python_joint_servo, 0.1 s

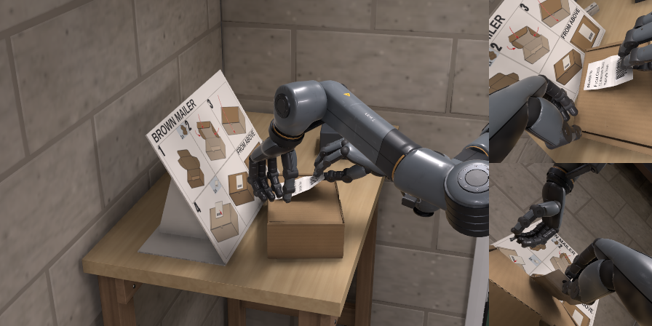R joints 14 35 -49 109 -62 -62 85, 588 -113 127, 82 -19 -54, 55 3 83, 0, tips 17 41 123, 24 53 124, 6 53 124, -13 50 120. L joints 67 27 -49 76 64 -76 7, 667 0 136, -13 13 -98, -68 71 18, 16, tips 17 -30 123, 25 -62 125, 6 -63 125, -14 -63 121. Torso joints 667. Base. Camera 598 1235 773, 10 -90 -42, -99 -10 -2
right.servo_j([0.239, 0.609, -0.852, 1.899, -1.083, -1.081, 1.482])
right.gripper.move(0.000)
right.move_thumb(0.017, 0.041, 0.123)
right.move_index(0.024, 0.053, 0.124)
right.move_middle(0.006, 0.053, 0.124)
right.move_ring(-0.013, 0.050, 0.120)
left.servo_j([1.168, 0.477, -0.862, 1.331, 1.116, -1.332, 0.124])
left.gripper.move(0.016)
left.move_thumb(0.017, -0.030, 0.123)
left.move_index(0.025, -0.062, 0.125)
left.move_middle(0.006, -0.063, 0.125)
left.move_ring(-0.014, -0.063, 0.121)
torso.move(0.667)
base.move(0.000, 0.000, 0.000)

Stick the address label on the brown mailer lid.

right.servo_j([0.218, 0.609, -0.866, 1.878, -1.122, -1.079, 1.522])
right.move_thumb(0.018, 0.053, 0.118)
right.move_index(0.023, 0.046, 0.121)
right.move_middle(0.006, 0.048, 0.122)
right.move_ring(-0.013, 0.050, 0.121)
left.servo_j([1.167, 0.478, -0.861, 1.332, 1.115, -1.332, 0.124])
left.move_middle(0.006, -0.064, 0.125)
left.move_ring(-0.015, -0.064, 0.121)
